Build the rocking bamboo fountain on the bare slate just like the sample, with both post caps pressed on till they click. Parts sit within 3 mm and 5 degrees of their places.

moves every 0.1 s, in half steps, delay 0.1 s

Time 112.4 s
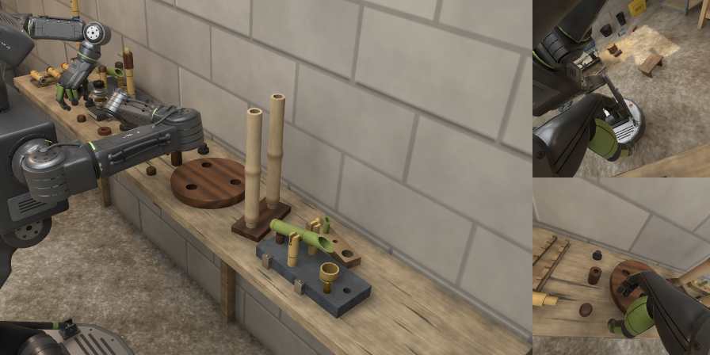C532 R422715625492598519592500539051t515514625i524579625m506580625r490540566l479539560e455656547 L360686647500599517570488570051t515486624i523421626m506421626r491460566l479461559e307636658

R469558544497496498500e457532549
R482550527498498499500
R494534510
R500518500500500500500
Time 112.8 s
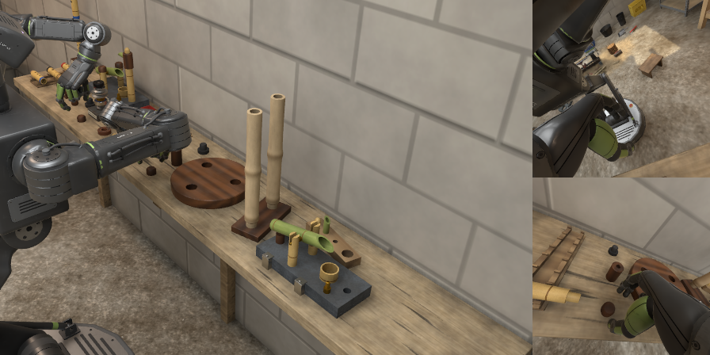C532 R416728633493598516591500541051t515514625i524579625m506580625r490540566l479539560e446663558 L360686647500599517570488570051t515486624i523421626m506421626r491460566l479461559e307636658

hold
hold
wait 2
R497512501t500505500i500495500m500495500e497520501
R498526503e497544498
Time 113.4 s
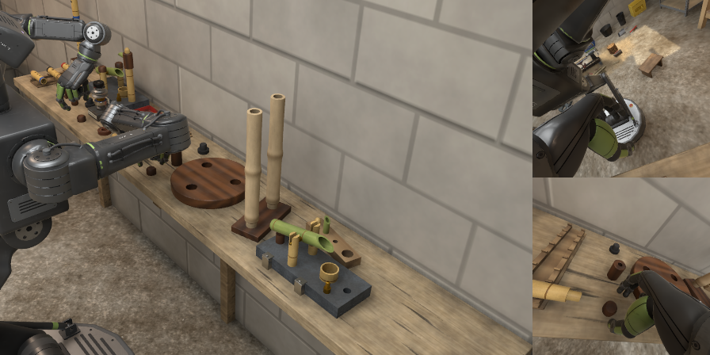C532 R416729634493598516591500541051t515514625i524579625m506580625r490540566l479539560e445666558 L360686647500599517570488570051t515486624i523421626m506421626r491460566l479461559e307636658

R497532505t500505500i500495500m500495500e495554497
R498530503t500505500i500495500m500495500e492552498
R496522502t500505500i500495500m500495500e493542496
R497512501t500504500i500495500m501495500e495528497
